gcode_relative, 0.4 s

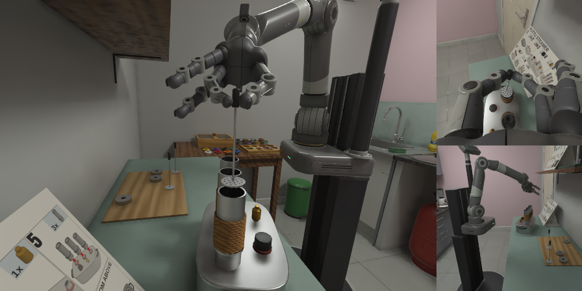R 425 547 417, 8 84 -54, 100 -10 -1, 6, tips 0 -16 175, 30 100 175, 0 14 177, -30 99 175. Base. Camera 446 896 419, 2 -97 -24, -100 -3 4

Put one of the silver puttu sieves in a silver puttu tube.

G91 G1 X1.5 Y1.3 Z-11.9 A0.0 B0.0 C0.0 S0.0
